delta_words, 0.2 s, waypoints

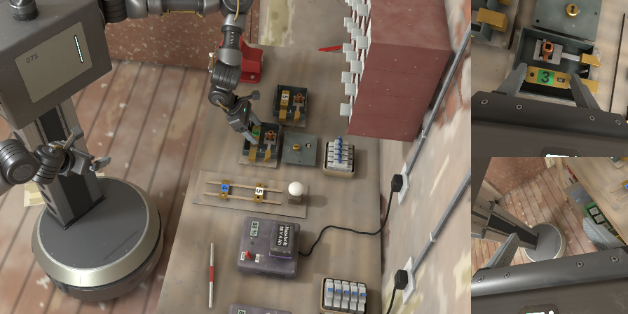R -391 1148 928, 23 66 72, 91 10 -39, 110. L 86 1377 1211, 57 82 -8, -15 1 -99, 75. Base. Camera 1431, 1 78 62, 100 -1 0

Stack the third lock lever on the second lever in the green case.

L down 11 tipaway 0 close 10 B500500500
